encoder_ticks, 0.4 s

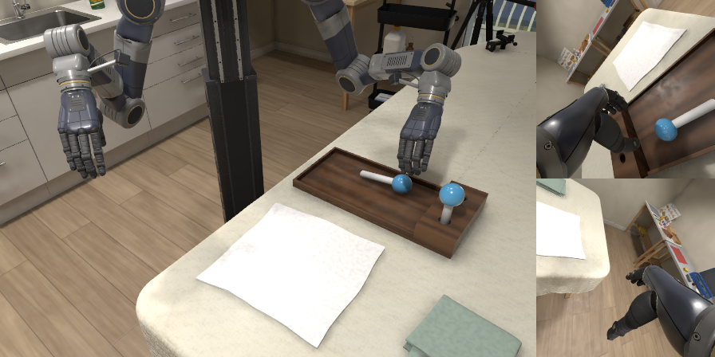R joints 96 25 -55 129 43 -104 -12, 343 -355 241, 0 0 -100, 100 0 0, 96, tips 15 -12 123, 21 106 124, 4 106 125, -13 107 122, -28 104 102. L joints 80 29 -55 95 58 -90 -71, 433 347 134, 14 10 -98, -58 82 0, 64, tips 15 -7 124, 21 -86 125, 4 -86 126, -12 -87 122, -27 -89 109. Torso joints 706. Base. Camera 1160 -173 717, -78 17 -60, 25 97 -5
3144,2331,1418,3518,2540,870,1912,96,15,-12,123,21,106,124,4,106,125,-13,107,122,-28,104,102,2960,2373,1422,3133,2702,1026,1237,64,15,-7,124,21,-86,125,4,-86,126,-12,-87,122,-27,-89,109,706,0,0,2048

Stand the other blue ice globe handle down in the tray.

3144,2330,1418,3518,2539,870,1911,96,15,-12,123,21,106,124,4,106,125,-13,107,122,-28,104,102,2921,2448,1435,2996,2800,939,1294,64,15,-7,124,21,-87,125,4,-86,126,-12,-87,122,-27,-89,109,707,0,0,2048
